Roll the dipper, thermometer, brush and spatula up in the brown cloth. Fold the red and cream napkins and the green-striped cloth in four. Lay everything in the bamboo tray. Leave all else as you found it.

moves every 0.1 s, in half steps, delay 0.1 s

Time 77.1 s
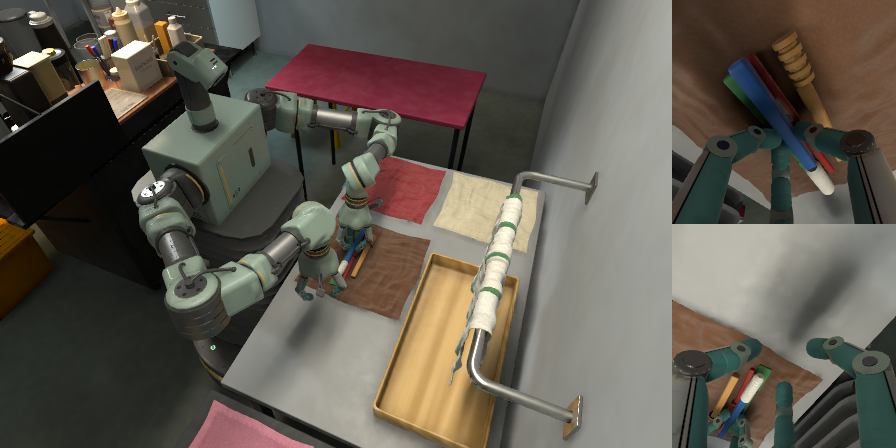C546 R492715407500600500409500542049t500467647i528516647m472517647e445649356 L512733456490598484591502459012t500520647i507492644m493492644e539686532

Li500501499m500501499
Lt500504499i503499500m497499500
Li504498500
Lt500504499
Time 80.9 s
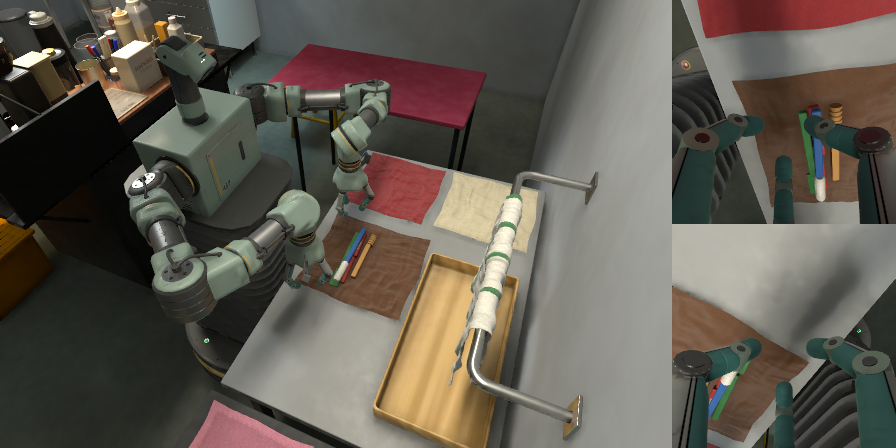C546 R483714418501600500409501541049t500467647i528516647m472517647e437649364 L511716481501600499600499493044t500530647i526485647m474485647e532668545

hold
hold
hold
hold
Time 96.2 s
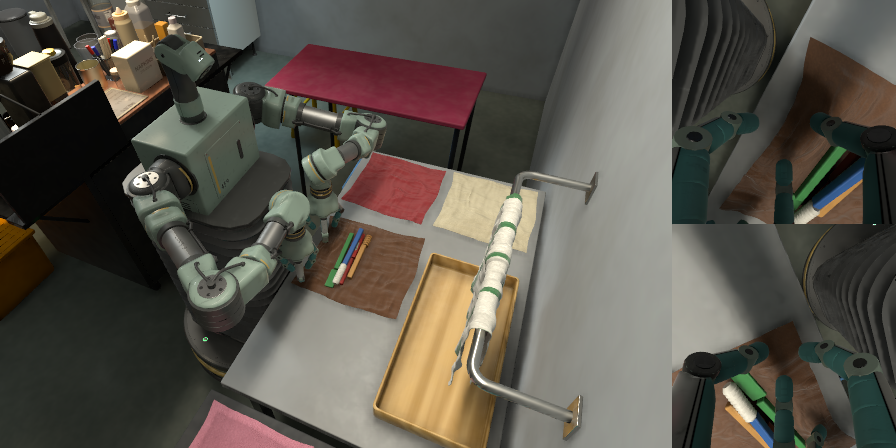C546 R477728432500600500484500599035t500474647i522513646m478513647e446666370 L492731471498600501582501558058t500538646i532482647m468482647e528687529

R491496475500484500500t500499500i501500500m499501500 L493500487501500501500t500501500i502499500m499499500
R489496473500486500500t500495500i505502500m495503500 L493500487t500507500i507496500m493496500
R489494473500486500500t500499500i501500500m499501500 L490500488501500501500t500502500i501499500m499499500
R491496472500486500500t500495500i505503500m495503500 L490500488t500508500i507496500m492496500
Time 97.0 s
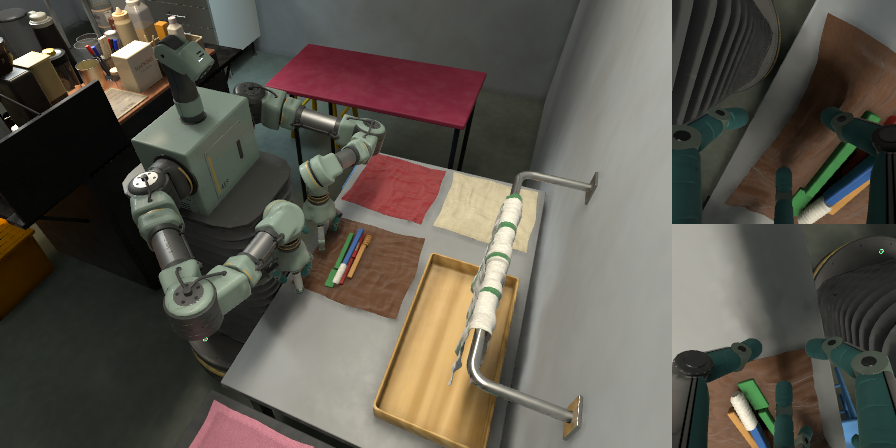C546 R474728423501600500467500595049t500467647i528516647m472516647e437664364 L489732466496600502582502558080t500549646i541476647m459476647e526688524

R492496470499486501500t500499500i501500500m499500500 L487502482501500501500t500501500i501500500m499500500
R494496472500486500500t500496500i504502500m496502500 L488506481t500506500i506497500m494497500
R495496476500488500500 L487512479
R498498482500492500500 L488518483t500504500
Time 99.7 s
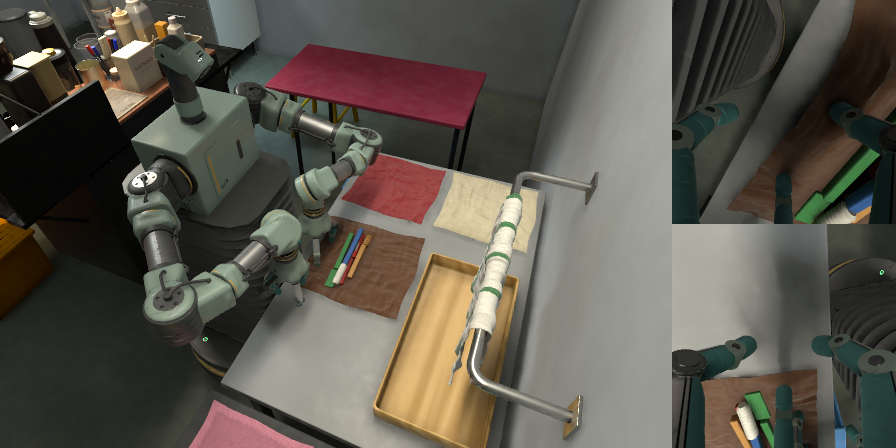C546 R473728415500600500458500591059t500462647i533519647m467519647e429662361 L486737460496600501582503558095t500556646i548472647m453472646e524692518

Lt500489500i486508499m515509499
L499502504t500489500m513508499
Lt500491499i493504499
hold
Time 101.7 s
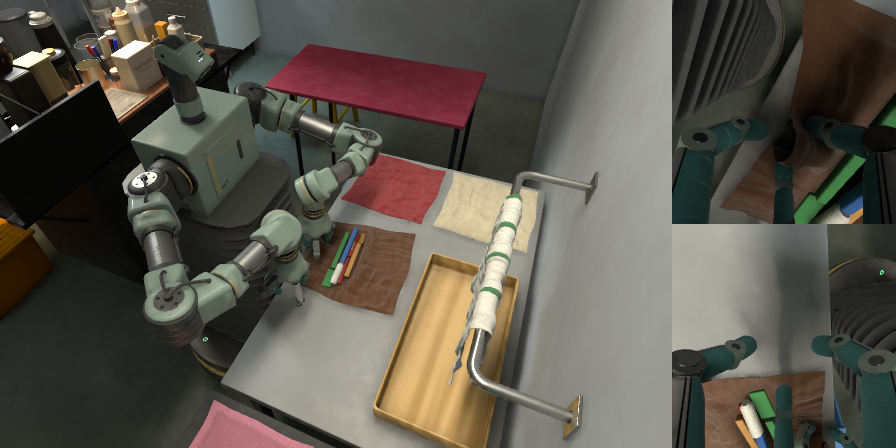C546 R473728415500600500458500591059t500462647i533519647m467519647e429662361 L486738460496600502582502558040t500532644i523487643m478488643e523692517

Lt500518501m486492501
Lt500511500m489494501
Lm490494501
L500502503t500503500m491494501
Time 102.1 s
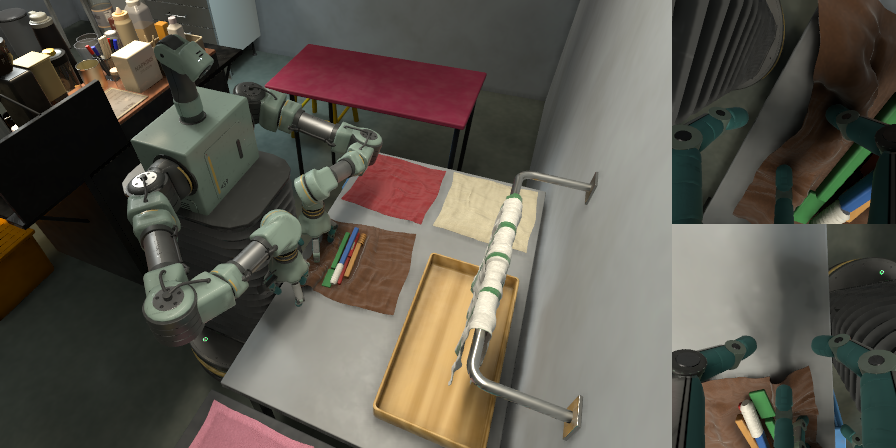C546 R473728415500600500458500591059t500462647i533519647m467519647e429662361 L486737460496600502582502558078t500552647i540477647m463479646e523692517

Lt500500501m491494501
Lt500498500
Lt500497500m492495501
Lt500497500
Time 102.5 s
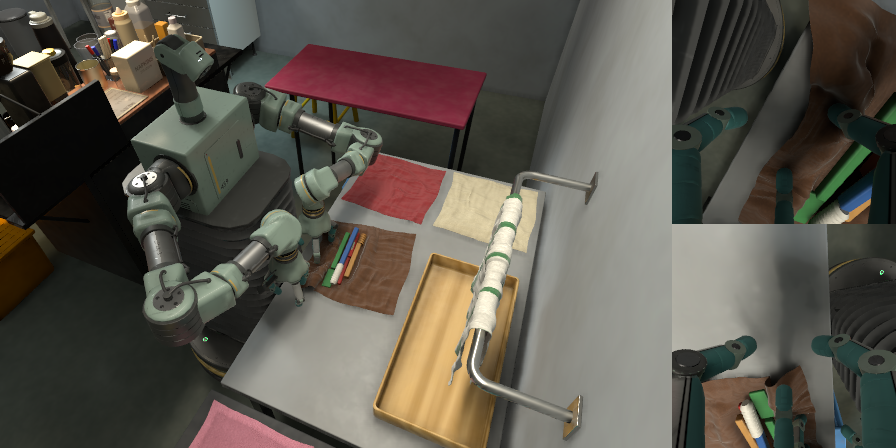C546 R473728415500600500458500591059t500462647i533519647m467519647e429662361 L486737460496600502582502558082t500553647i540477647m458477646e524692517

Lt500497500m495496501
Lt500497500
Lt500497500m497497501
Lt500497500
Lm498498501
hold
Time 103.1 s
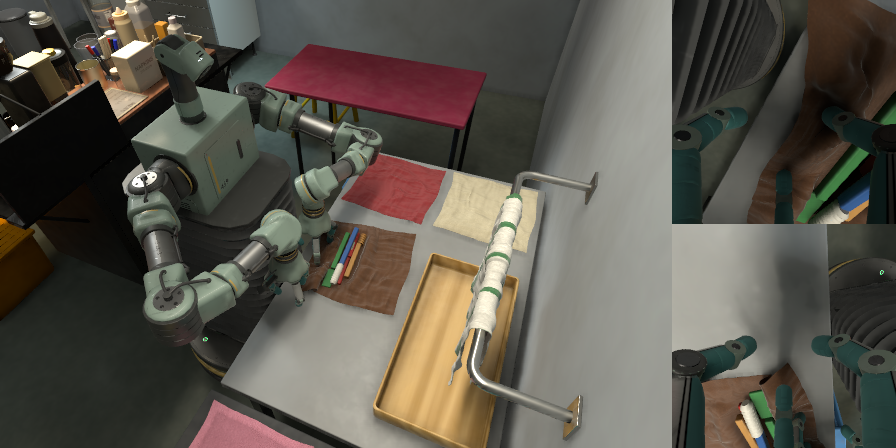C546 R473728415500600500458500591059t500462647i533519647m467519647e429662361 L486737460496600502582503558080t500547647i540477647m456475646e524692518

Lm499499501
Lm500499501
Lt500495500i496503500m503502501
Lm504502500
Lt500495500i495503500
Lt500495500i495502500m504502500
Lt500495500i495503500m504503500
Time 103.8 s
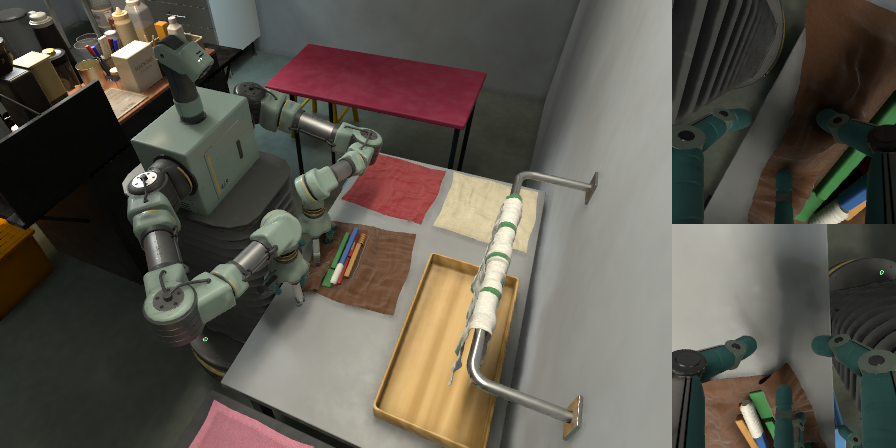C546 R473728415500600500458500591059t500462647i533519647m467519647e429662361 L486737460496600501582503558073t500543647i537479647m458476647e524692518

Lt500495500i495503500m504503500
Lt500495500i495503499m504503500
Lt500495500i495503499m504503500
Lt500495500i495503500m504503501
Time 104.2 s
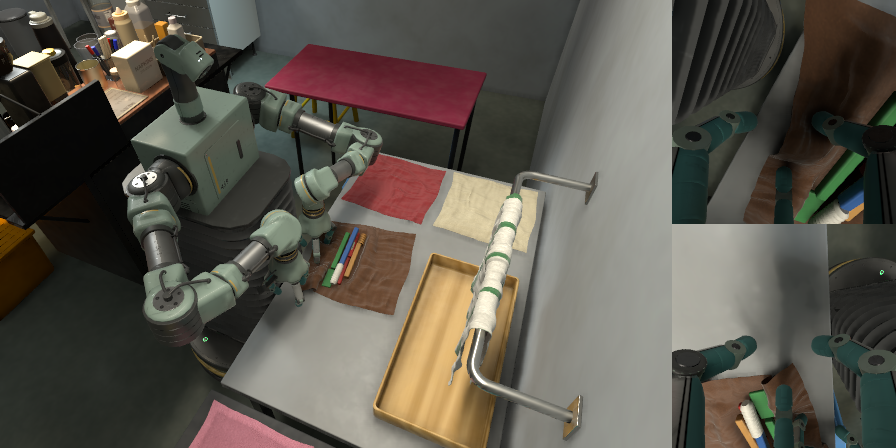C546 R473728415500600500458500591059t500462647i533519647m467519647e429662361 L486737460496600502582502558063t500538647i531482647m461477646e524692517

Lt500495500i496502500m504502500
Lt500495500i496502500m504502500
Lt500495500i496502500m504502500
Lt500495500i496502500m504502500
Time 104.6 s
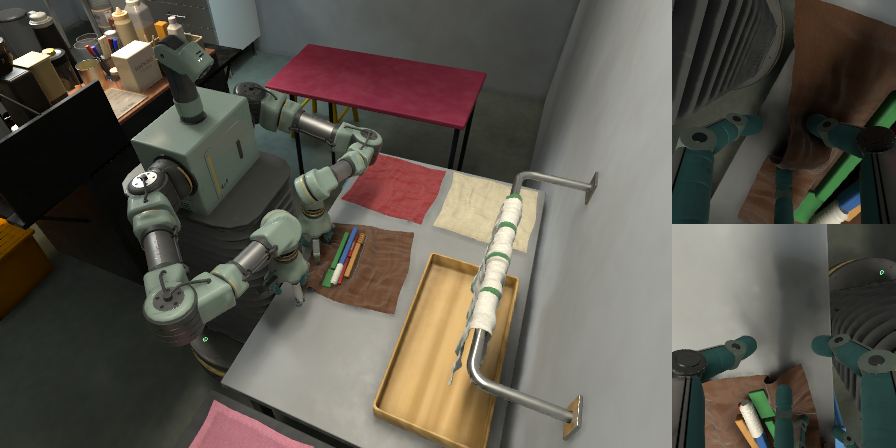C546 R473728415500600500458500591059t500462647i533519647m467519647e429662361 L486737460496600502582502558053t500532647i527485647m465479646e524692517

Lt500495500i496502500m504502500
Lt500495500i496502500m503502500
Lt500495500i496503500m503502501
Lt500495500i496503500m503502501
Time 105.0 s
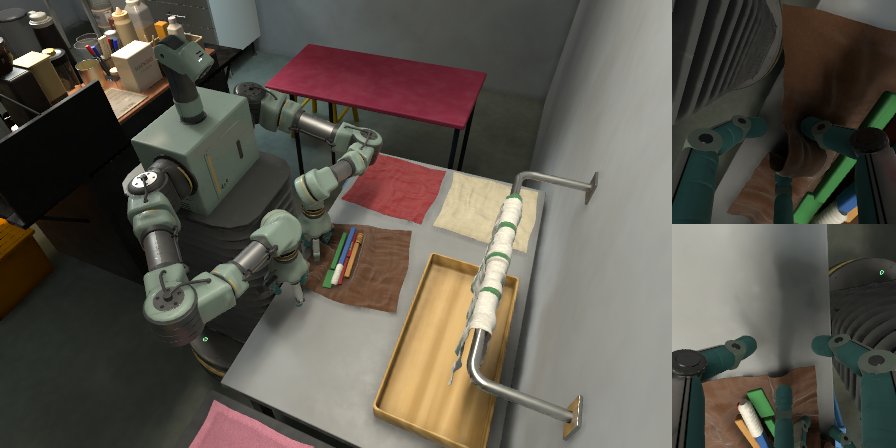C546 R473728415500600500458500591059t500462647i533519647m467519647e429662361 L486737460496600502582502558043t500526646i522487647m468481646e524692517

Lt500496500i496503500m503502501
Lt500495500i496502500m504503500
Lt500495500i495502500m504503500
Lt500495500i495502500m504503500
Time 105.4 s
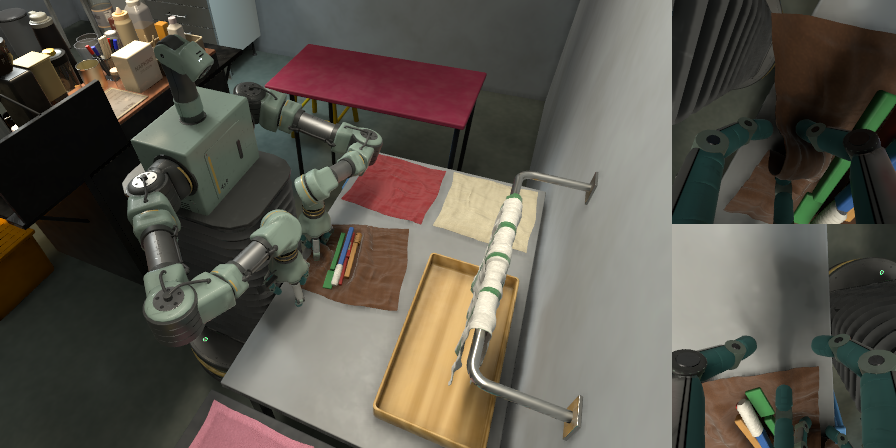C546 R473728415500600500458500591059t500462647i533519647m467519647e429662361 L486737460496600502582502558034t500521646i518490647m471483646e524692517

Lt500495500i495502500m503503500
Lt500496500i496503500m503502500
Lt500496501i496503500m503502501
Lt500496501i495503500m503502501
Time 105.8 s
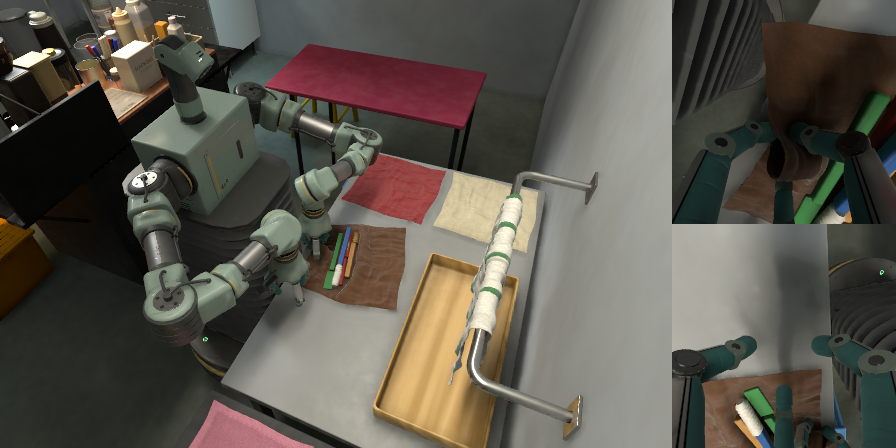C546 R473728415500600500458500591059t500462647i533519647m467519647e429662361 L486737460496600502582502558023t500515646i513492647m475486646e524692517

L499504501t500496501i495503500m503502501
Lt500495500i495503500m504503500
L497504503t500494500i495503500m504503500
L499502504t500494500i495503500m504503500
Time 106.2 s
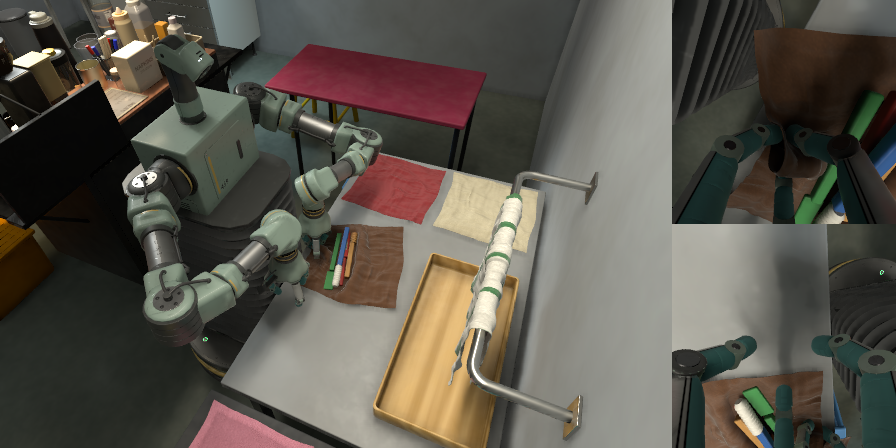C546 R473728415500600500458500591059t500462647i533519647m467519647e429662361 L486737460496600502582502558013t500510647i508496647m479488647e524692517

Lt500500499i494504499m504502500
Lt500501499i498502498m505502500
Lm505502500
Lm505503500
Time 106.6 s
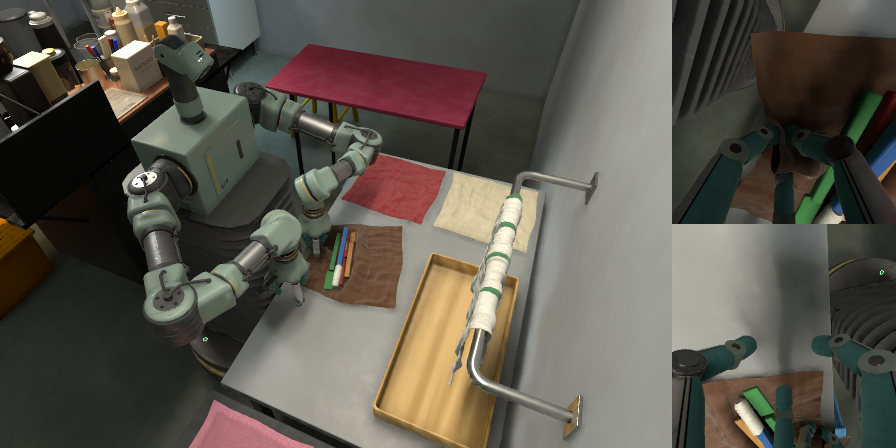C546 R473728415500600500458500591059t500462647i533519647m467519647e429662361 L486737460495600502582502558008t500509647i506495648m483490647e524692517

Lm504503500
Lm504503500
Lm504503500
Lm504503500
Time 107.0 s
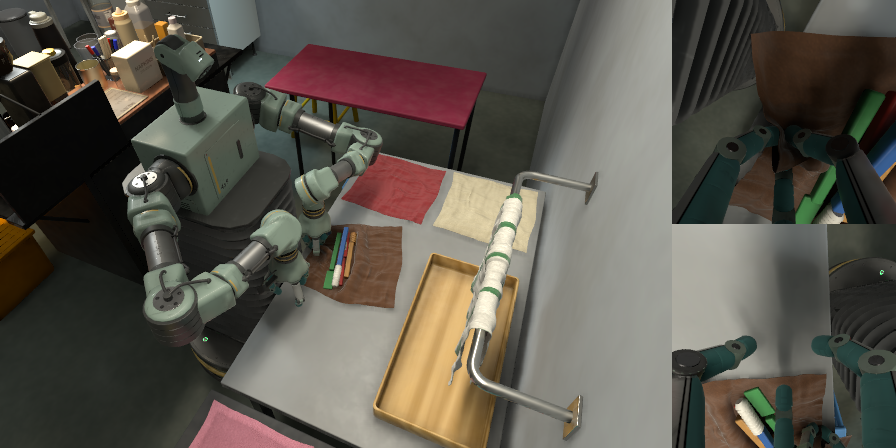C546 R473728415500600500458500591059t500462647i533519647m467519647e429662361 L486737460495600502582502558004t500509647i506495647m488493647e524692517

Lm504503500
L500504503m501501500
Lt500496498i494504496m505503497
L499504504t500493497i490506495m507504496
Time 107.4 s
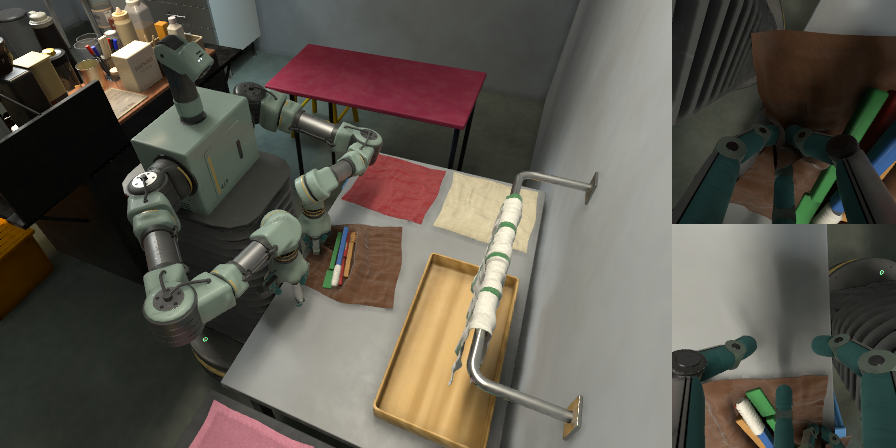C546 R473728415500600500458500591059t500462647i533519647m467519647e429662361 L486737460495600502582502558003t500509647i507496648m491495647e524692517

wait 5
L500502503
hold
hold
hold
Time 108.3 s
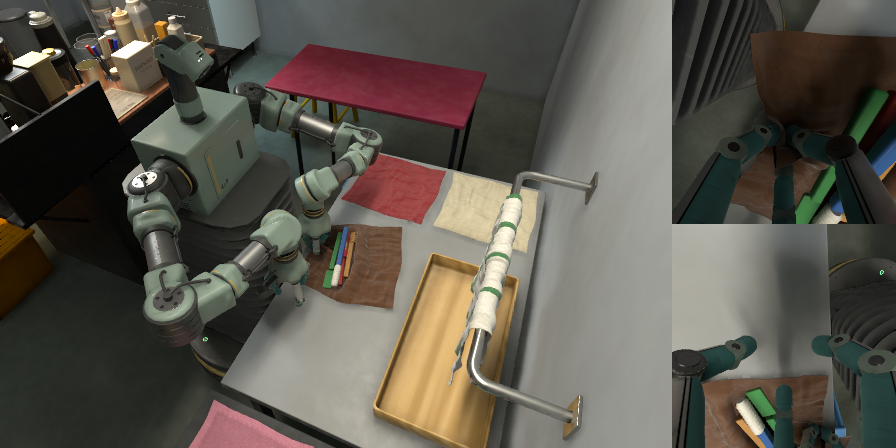C546 R473728415500600500458500591059t500462647i533519647m467519647e429662361 L486737460495600502582502558002t500509647i506496648m490494647e524692517

L499498501t500493497i490506494m509505495
L500492503t500489494i485509490m514508492
L501484501
L503474503t500489494i484509490m514508491
L504470501
L507470501500500503500
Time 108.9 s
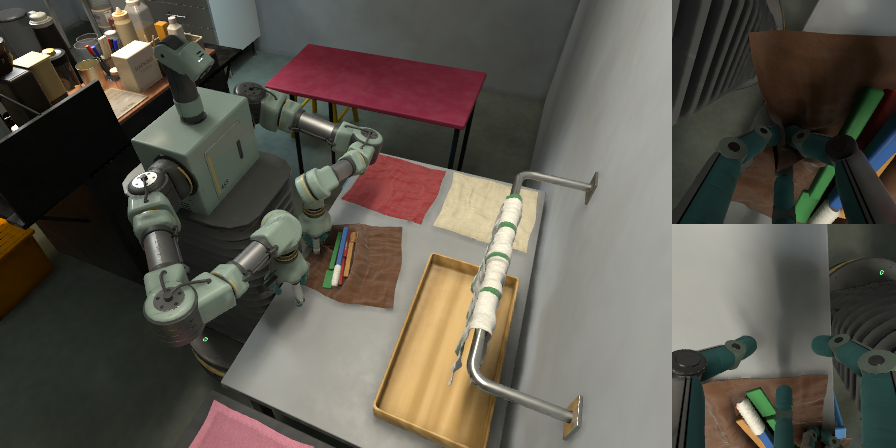C546 R473728415500600500458500591059t500462647i533519647m467519647e429662361 L486736460495600502582502558002t500508647i506496647m491495647e524691517

L511470500500500506500
L516470498500500508500
L518472498500500508500
L521474498500500511500
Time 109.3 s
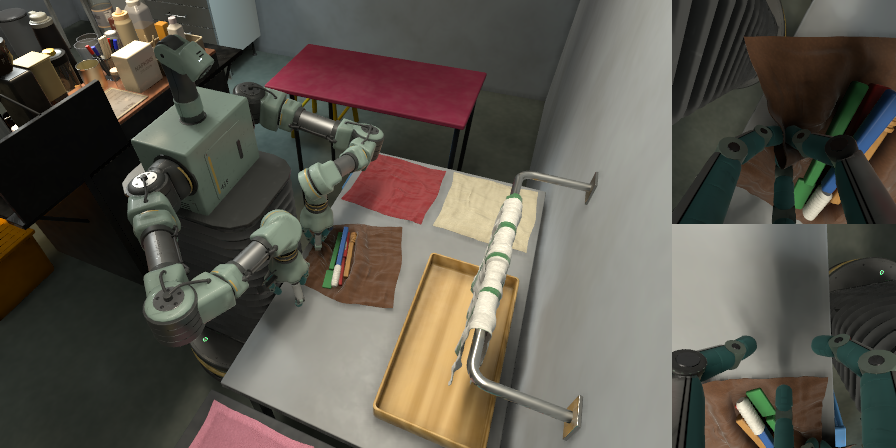C546 R473728415500600500458500591059t500462647i533519647m467519647e429662361 L488731459493600503582504558002t500508647i506496647m491495647e525688518

L523478499500498511500
L524480498500498511500
L524484498502500510500
L525486497502500510500
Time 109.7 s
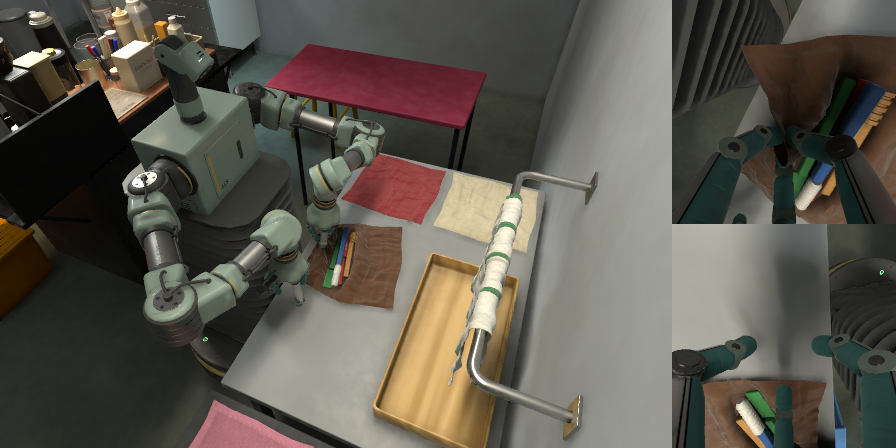C546 R473728415500600500458500591059t500462647i533519647m467519647e429662361 L491728459487599503581509558002t500508647i506496647m490495647e526686520

L525488497502500510500
L528490496502500513500
L528492496502500513500
L530494495502500510500
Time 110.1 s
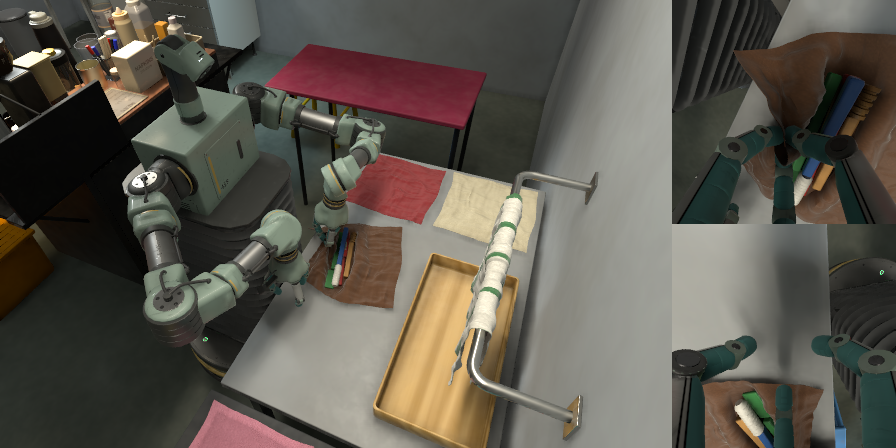C546 R473728415500600500458500591059t500462647i533519647m467519647e429662361 L495726458481598504580513558002t500508647i506496647m490495647e526685521

L525494497502500510500
L520496497
L513496498
hold
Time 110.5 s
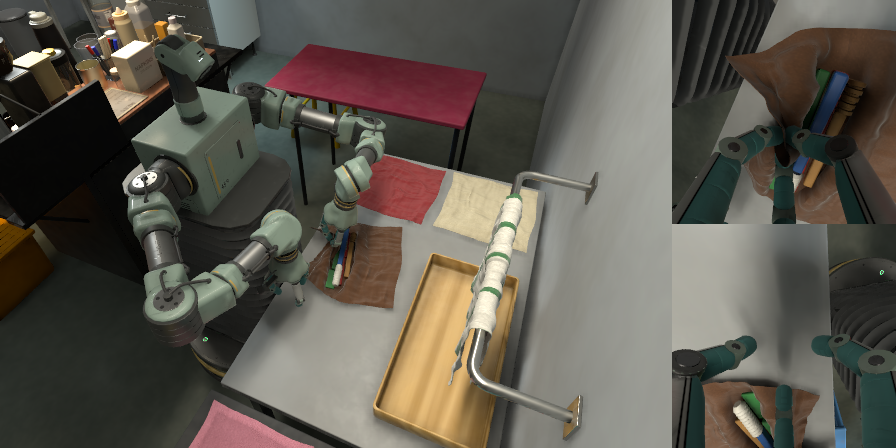C546 R473728415500600500458500591059t500462647i533519647m467519647e429662361 L500725457475597505579517558002t500508647i506496647m490495647e527684521

hold
L499498501500500500500
hold
hold
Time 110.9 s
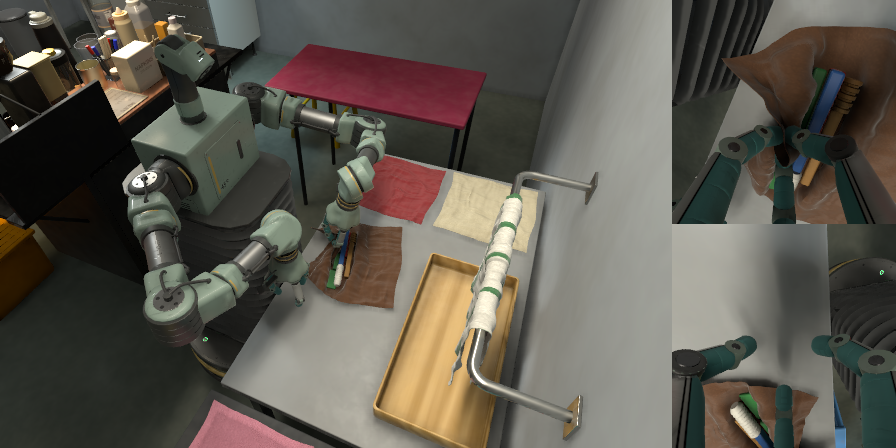C546 R473728415500600500458500591059t500462647i533519647m467519647e429662361 L500725457475597505579517558002t500508647i506496647m490495647e527683521

hold
L501498501 B499500500
L506498500 B497500500
L508496497 B495500500
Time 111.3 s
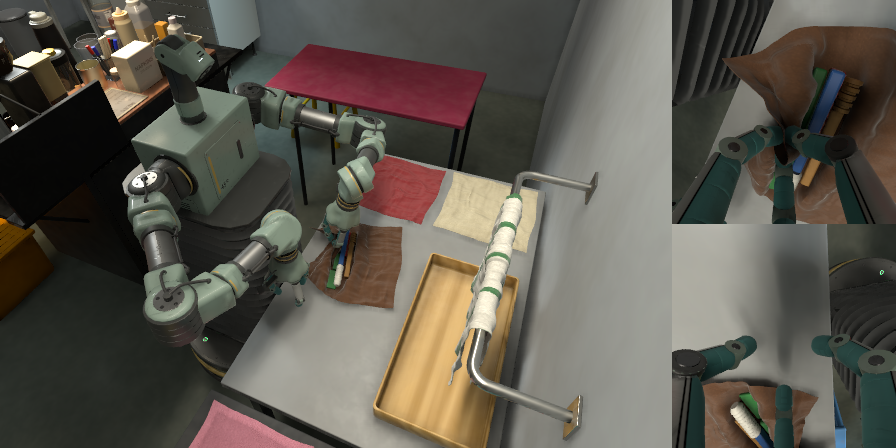C546 R473728415500600500458500591059t500462647i533519647m467519647e429662361 L500725456475597506579517558002t500508647i506496647m490495647e527683521

L510496496 B493501500
L514496494 B492501500
L518498492 B490501500
L522498491 B489501500
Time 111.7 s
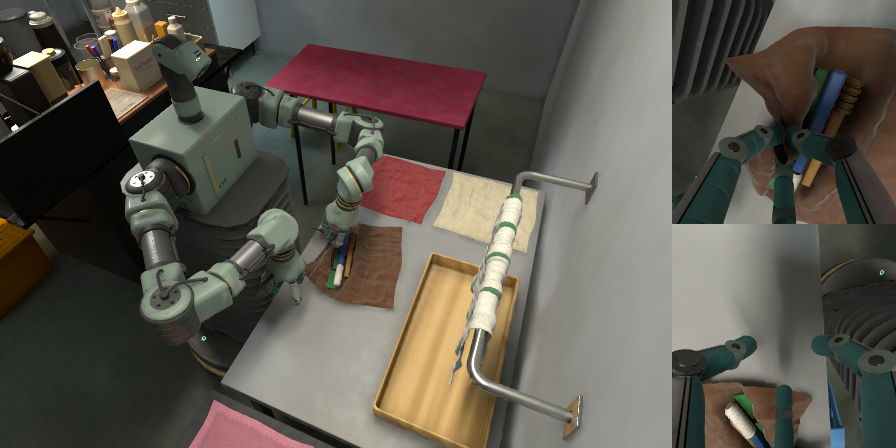C546 R471728416500600500458500591059t500462647i533519647m467519647e427662362 L500725457475597506579517558002t500508647i506496647m490495647e524683522

L524498487 B487501500
L527496487 B486501500
L528496485 B485501500
L531496485 B485502499
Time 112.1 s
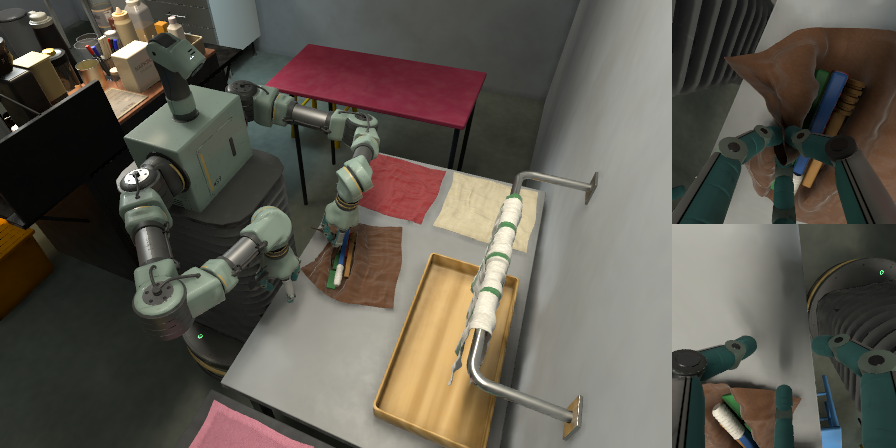C546 R467728419500600500458500591059t500462647i533519647m467519647e423662364 L500725457475597506579518558002t500508647i506496647m490495647e520681523

L532498484 B484502499
L535498484 B483502500
L535498481 B482501500
L535496481 B482501500
